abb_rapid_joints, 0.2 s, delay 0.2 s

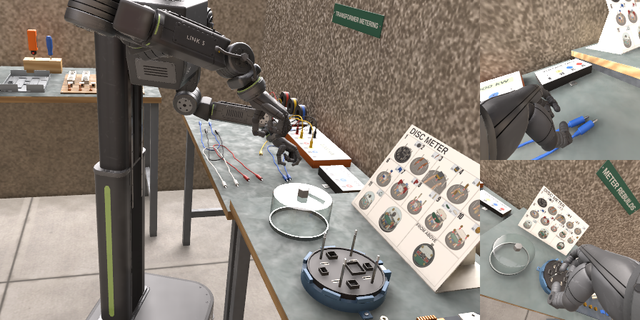R joints 22 111 -32 135 74 -38 39, 396 -343 351, 0 0 -100, 98 17 0, 12, tips 14 22 91, 14 57 92, 5 37 62, -8 34 55, -18 33 50. L joints -12 12 6 97 39 -45 10, 444 226 36, 13 -51 -85, -97 -25 0, 11, tips 14 -23 91, 14 -56 92, 6 -37 62, -8 -34 55, -18 -33 50. Torso joints 866. Base. Camera 454 -1341 731, -11 91 -40, 98 16 8
T_ROB_R: MoveAbsJ [21.9,111.1,-32.5,135.4,73.9,-37.6,39.1], vmax, fine, tool0;
T_ROB_R: g_MoveTo 12.0;
T_ROB_R: Set_thumb [14.3,22.1,90.7];
T_ROB_R: Set_index [14.3,56.7,91.8];
T_ROB_R: Set_middle [5.4,36.7,62.2];
T_ROB_R: Set_ring [-8.0,33.6,55.4];
T_ROB_R: Set_little [-17.9,32.6,50.0];
T_ROB_L: MoveAbsJ [-12.1,11.8,5.7,97.2,38.9,-44.6,9.5], vmax, fine, tool0;
T_ROB_L: g_MoveTo 11.0;
T_ROB_L: Set_thumb [14.5,-22.9,90.8];
T_ROB_L: Set_index [14.4,-56.4,91.6];
T_ROB_L: Set_middle [5.6,-36.7,62.0];
T_ROB_L: Set_ring [-8.4,-33.8,55.5];
T_ROB_L: Set_little [-18.1,-32.5,50.3];
Set_torso [866.1];
Set_base [0.0,0.0,0.0];

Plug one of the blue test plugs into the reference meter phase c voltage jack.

T_ROB_R: MoveAbsJ [21.9,111.1,-32.5,135.3,73.9,-37.6,39.0], vmax, fine, tool0;
T_ROB_R: g_MoveTo 11.8;
T_ROB_R: Set_thumb [14.3,21.4,90.6];
T_ROB_R: Set_index [14.9,56.7,91.7];
T_ROB_R: Set_middle [5.4,36.8,62.3];
T_ROB_R: Set_ring [-8.0,33.5,55.4];
T_ROB_R: Set_little [-17.8,32.6,50.1];
T_ROB_L: MoveAbsJ [-10.6,11.9,2.7,97.2,33.7,-46.6,8.6], vmax, fine, tool0;
T_ROB_L: g_MoveTo 8.4;
T_ROB_L: Set_thumb [14.5,-24.4,89.8];
T_ROB_L: Set_index [14.4,-54.9,90.6];
T_ROB_L: Set_middle [5.6,-36.8,61.6];
T_ROB_L: Set_ring [-8.4,-33.9,54.5];
T_ROB_L: Set_little [-18.0,-32.5,49.3];
Set_base [0.0,0.1,0.0];
